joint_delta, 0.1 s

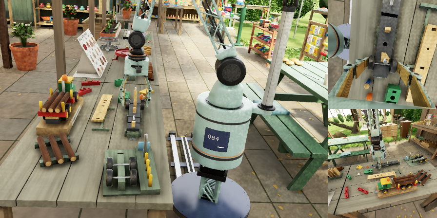R joints 77 27 143 0 10 -99, 137 -453 50, 0 -1 -100, 38 -93 1, 109. Torso joints 34. Base. Camera 1509 122 667, -88 -26 -40, -32 95 7

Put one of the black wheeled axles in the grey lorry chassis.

R500500500500500500504 B500500500
